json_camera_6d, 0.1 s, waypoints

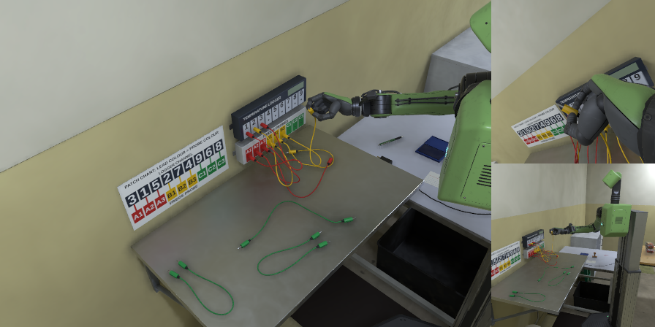R 205 -156 1331, -83 55 -10, -52 -69 51, 1, tips 20 35 106, 19 57 108, 6 45 63, -10 43 56. Base. Camera 1030, -8 -76 -65
{"arm": {"position": [0.205, -0.156, 1.331], "rotation": [-0.210, -0.472, -0.856, -0.515, -0.691, 0.507], "gripper": 0.001, "thumb": [0.020, 0.035, 0.106], "index": [0.019, 0.057, 0.108], "middle": [0.006, 0.045, 0.063], "ring": [-0.010, 0.043, 0.056]}, "base": [0.000, 0.000, 0.000]}

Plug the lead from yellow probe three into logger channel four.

{"arm": {"position": [0.194, -0.160, 1.338], "rotation": [-0.253, -0.624, -0.739, -0.340, -0.658, 0.672], "gripper": 0.000, "thumb": [0.021, 0.049, 0.098], "index": [0.022, 0.043, 0.099], "middle": [0.006, 0.045, 0.063], "ring": [-0.010, 0.043, 0.055]}, "base": [0.000, 0.000, 0.001]}
